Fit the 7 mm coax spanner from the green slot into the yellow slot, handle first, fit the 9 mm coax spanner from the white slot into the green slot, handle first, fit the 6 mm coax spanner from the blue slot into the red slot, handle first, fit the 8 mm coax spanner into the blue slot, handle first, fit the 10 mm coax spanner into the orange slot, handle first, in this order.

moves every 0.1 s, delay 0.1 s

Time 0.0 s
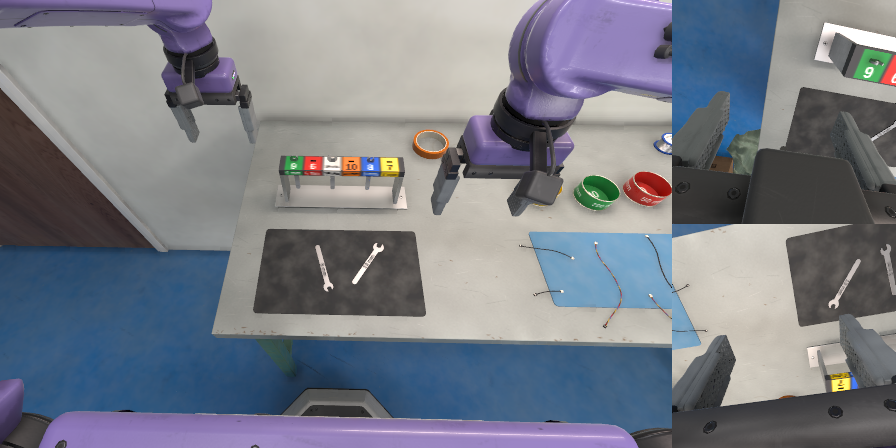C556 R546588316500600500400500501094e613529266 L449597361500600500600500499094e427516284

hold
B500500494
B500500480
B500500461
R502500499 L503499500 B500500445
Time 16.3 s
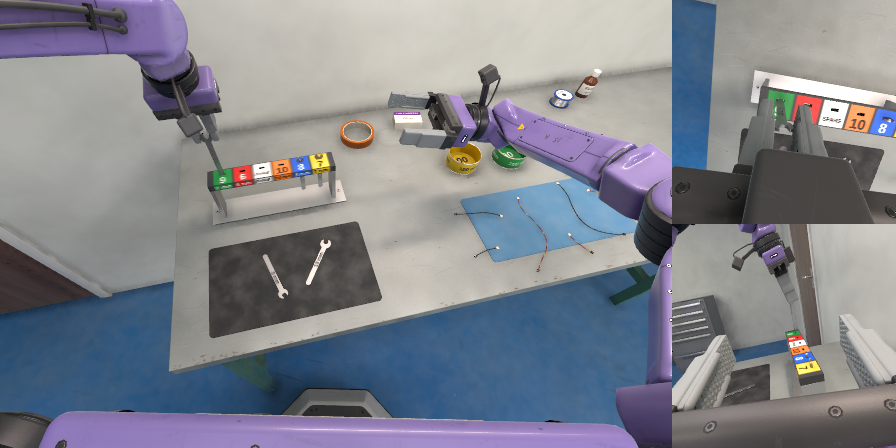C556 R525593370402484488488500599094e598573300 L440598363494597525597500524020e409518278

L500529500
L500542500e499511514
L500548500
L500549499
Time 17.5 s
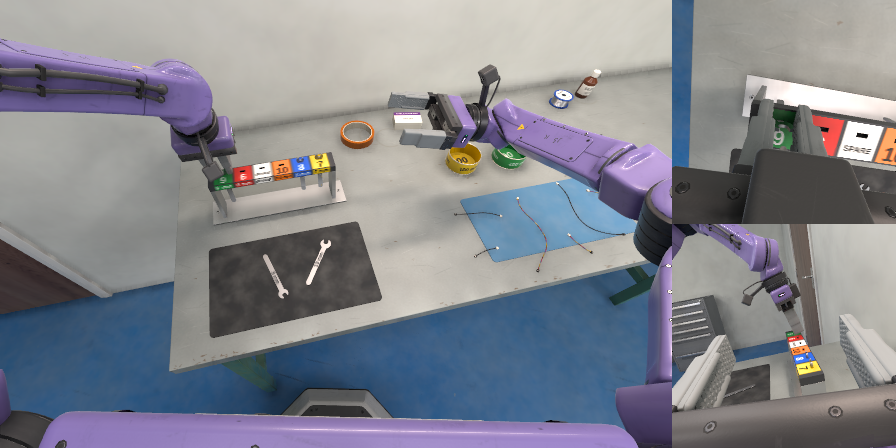C556 R525593370402484488488500599094e598573301 L440620363494597525597500524020e411523286

hold
L500501500
hold
L500495500
L500486500
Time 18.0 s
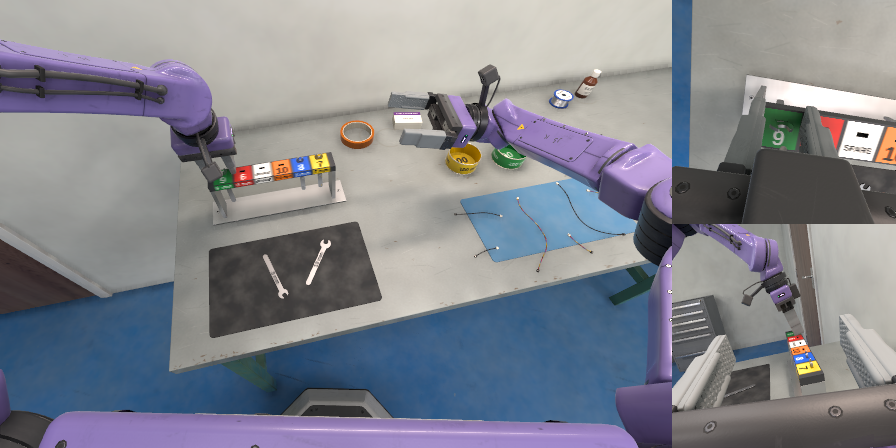C556 R525593370402484488488500599094e598573300 L440620363494597525597500523034e411523285

L508478502
L522475505e510494499
L539479508e522497508
L552487512500499500500
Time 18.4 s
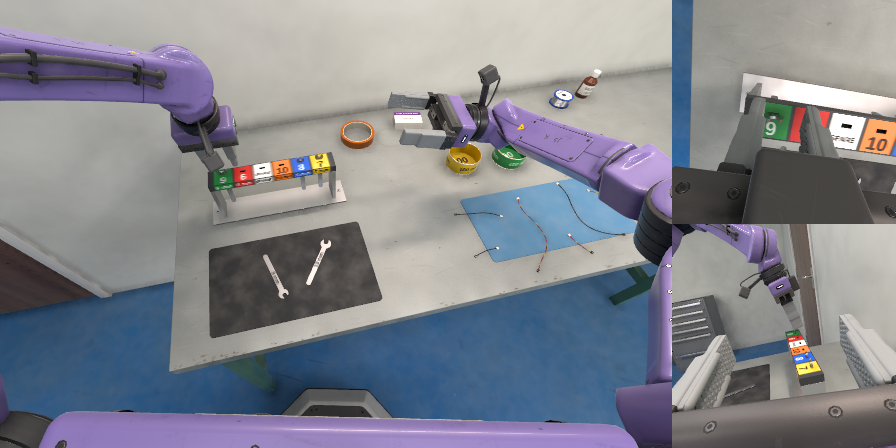C556 R525593370402484488488500599094e598573301 L445613364494596526597500523034e413522285

L561494514
L565499514
L564500513e544510520
L559502512
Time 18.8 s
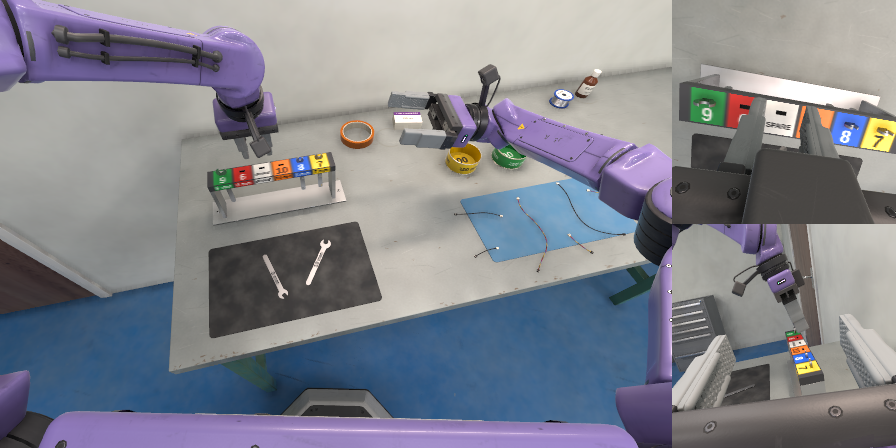C556 R525593370402484488488500599094e598573300 L464612369493597525597501524034e427523291

L548504510
L535507508
L523508505
hold
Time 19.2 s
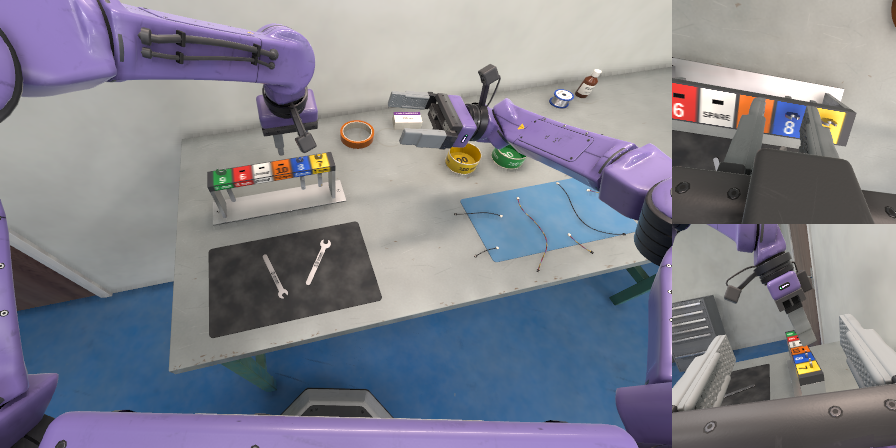C556 R525593370402484488488500599094e598573300 L478613372493597525597501524034e437526295

L505504501
hold
hold
hold
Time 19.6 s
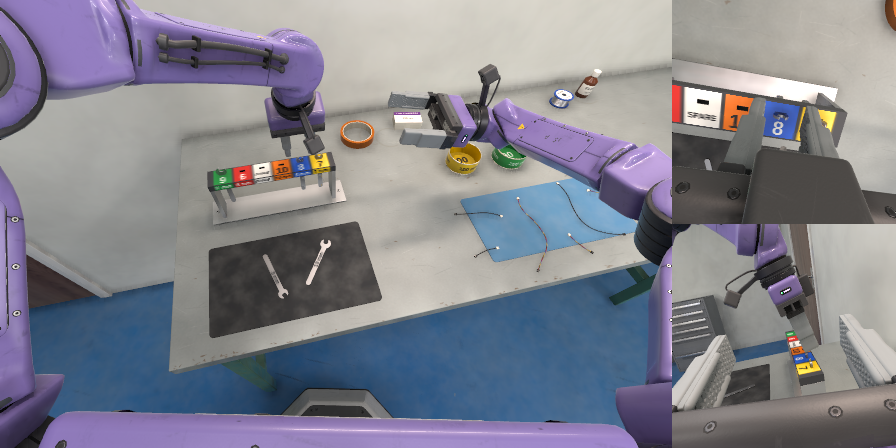C556 R525593370402484488488500599094e598573300 L479614372494597525597500524034e438527296

L499503499500500500495
L499505499
L499510499
L500513500
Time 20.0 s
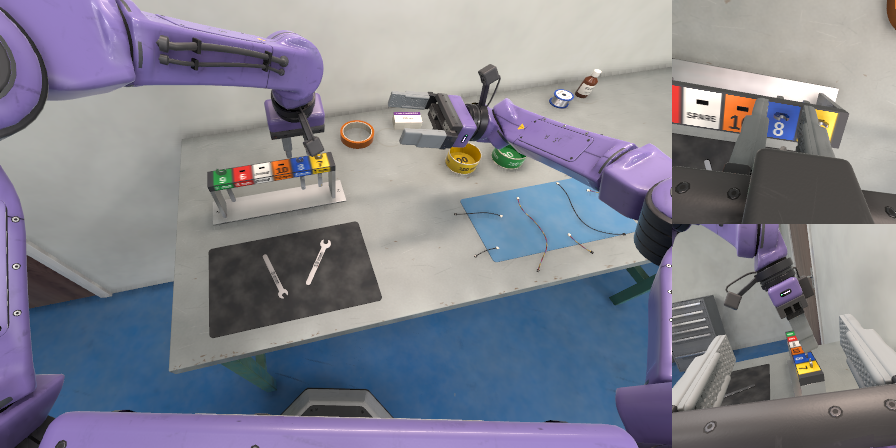C556 R525593370402484488488500599094e598573300 L479616372494597525597500524029e438527296

L500514500
L500511500
L500507500
hold
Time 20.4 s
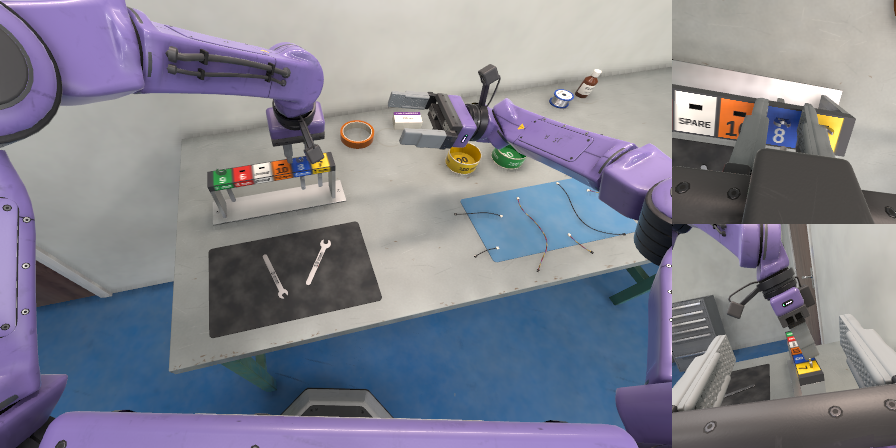C556 R525593370402484488488500599094e598573300 L479620372494597525597500524029e439529297

hold
L500500500500500500471
hold
hold
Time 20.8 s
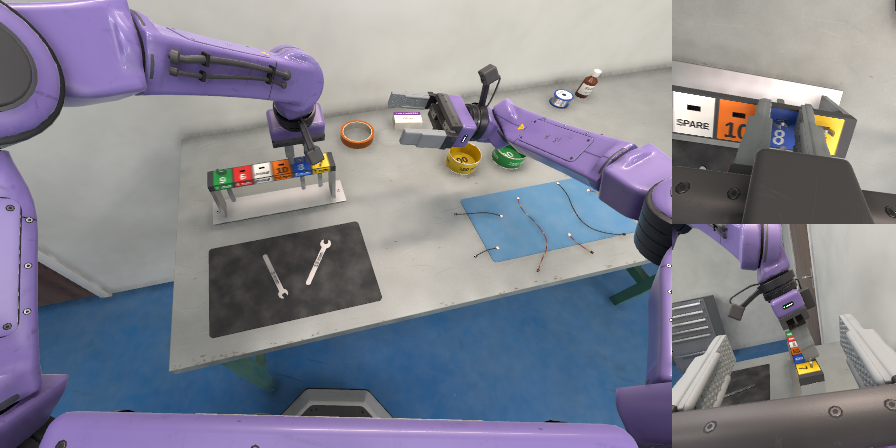C556 R525593370402484488488500599094e598573300 L479620372494597525597500524015e439529297

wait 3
L500496500
L500491500
L500480500
L500470500e493491493
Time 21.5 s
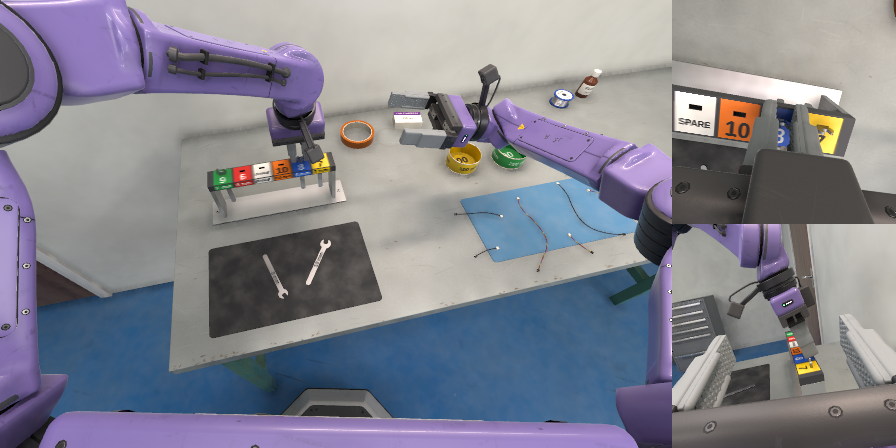C556 R525593370402484488488500599094e598573300 L479618372494597525597500524015e438528297

L500459499e491488491
L500450500
L500445500
L497444499
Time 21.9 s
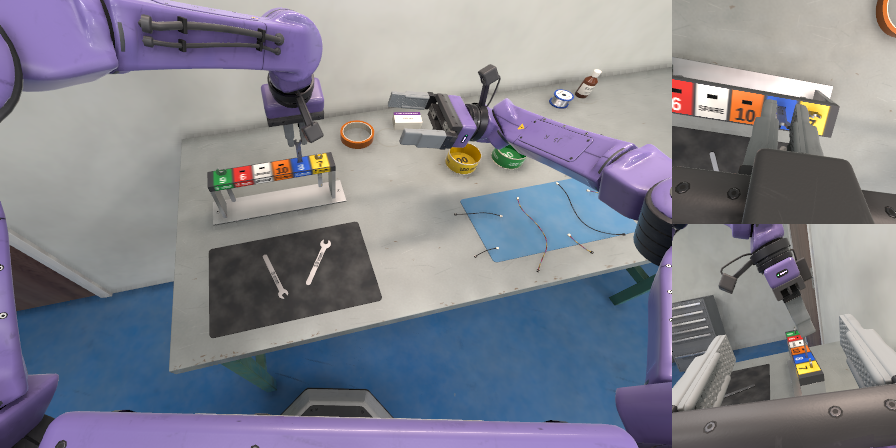C556 R525593370402484488488500599094e598573300 L479604372494596526597500524015e436524293

L482453495
L463464491
L446479488e457487479
L437491486
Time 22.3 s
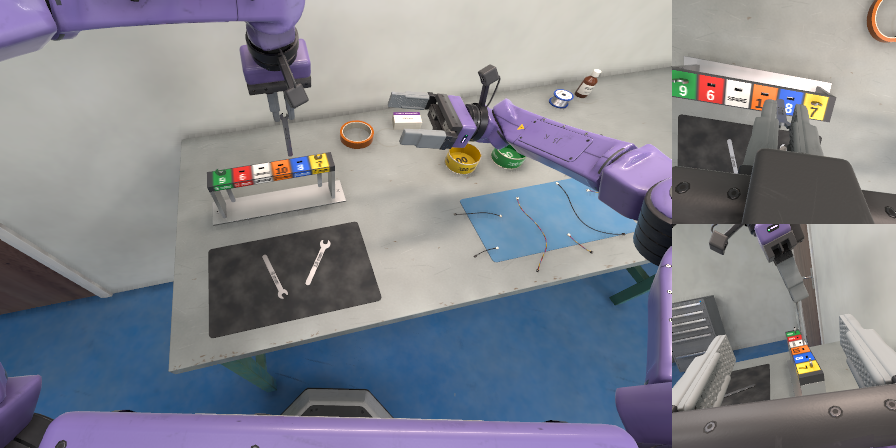C556 R525593370402484488488500599094e598573300 L470591370494596526597500523015e429518287

L438503486
L445510487
L461516490
L477518494
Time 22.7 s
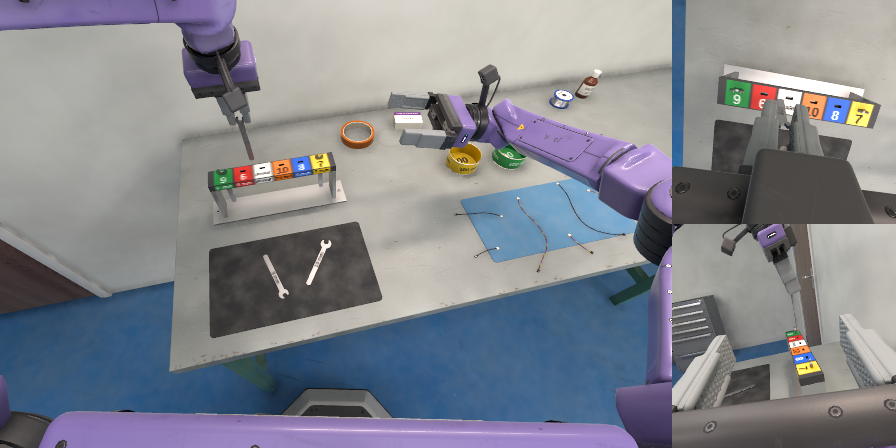C556 R525593370402484488488500599094e598573300 L453592366494596526597500524015e416517281

L489515497
L496511499
hold
hold
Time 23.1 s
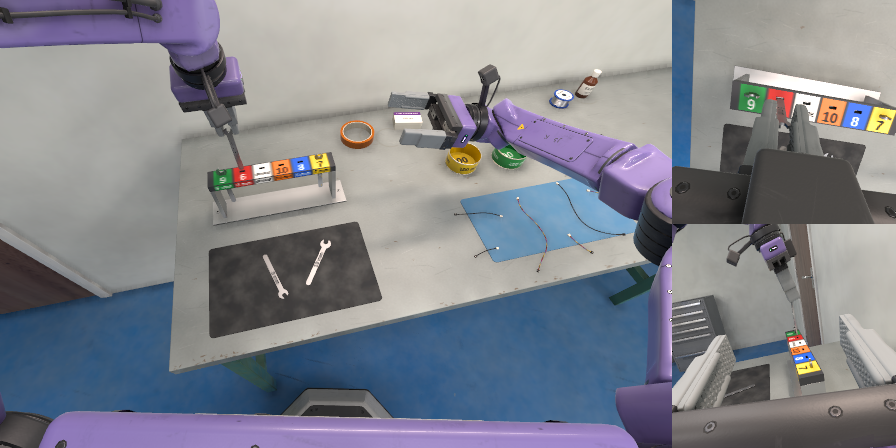C556 R525593370402484488488500599094e598573300 L450596365494597525597500524015e415518281

hold
hold
L500502500
L500503500
L500505500
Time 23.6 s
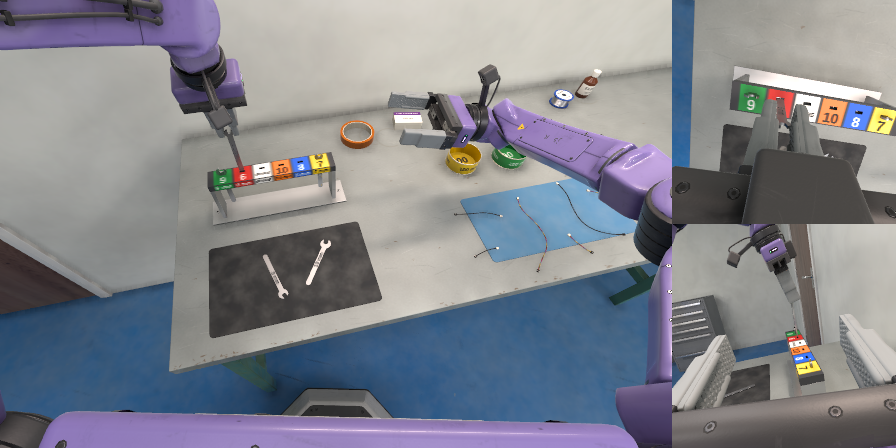C556 R525593370402484488488500599094e598573300 L450597365494597525597500524015e415518281

L500505500e496504502
Le496503502
hold
hold
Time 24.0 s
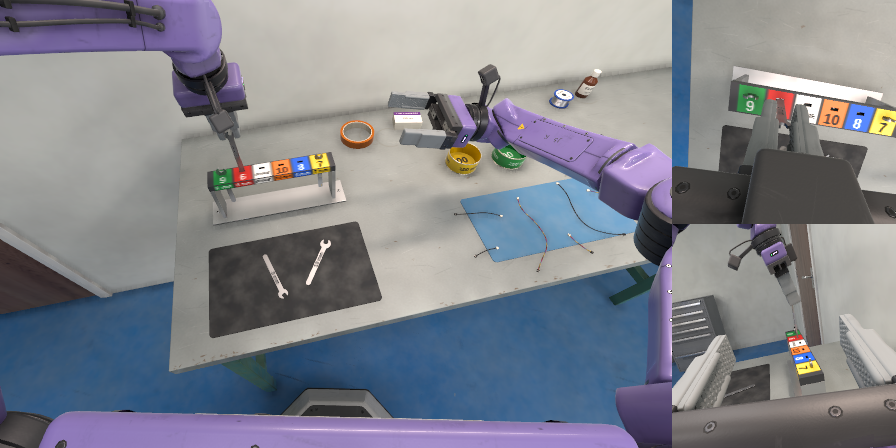C556 R525593370402484488488500599094e598573300 L450598365494597525597500524015e414519282

hold
hold
L500507500
L499515500
L499529499
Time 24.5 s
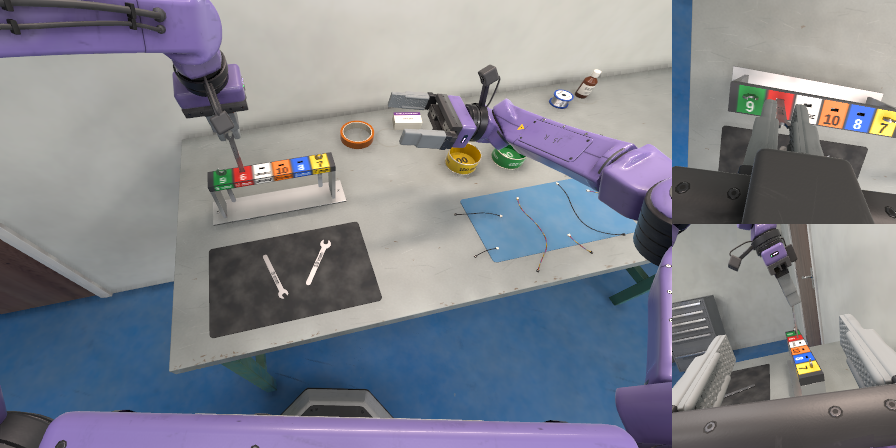C556 R525593370402484488488500599094e598573300 L450600365494597525597500524015e414519283

L500541499
L500548499
L500548500e504514516
L500538500
